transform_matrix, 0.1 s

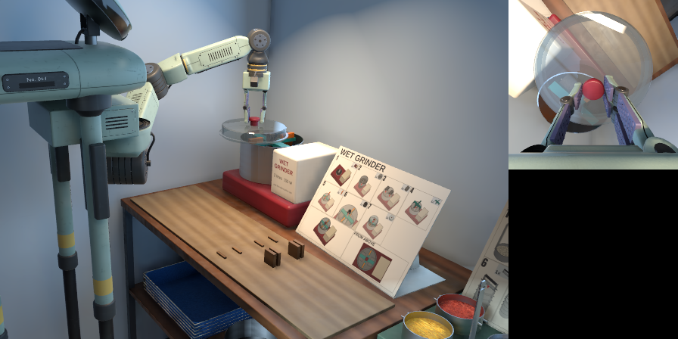R 731 141 1076, -1 -1 -100, -75 66 1, 34. Base. Camera -265 -1237 1479, 56 76 -33, 82 -58 4
matrix: -0.657 -0.753 -0.013 0.731 -0.753 0.658 -0.006 0.141 0.013 0.006 -1.000 1.076; gripper: 0.034
base: 0.000 0.000 0.000

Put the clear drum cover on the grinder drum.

matrix: -0.656 -0.755 -0.001 0.783 -0.755 0.656 0.003 0.161 -0.002 0.003 -1.000 1.076; gripper: 0.000
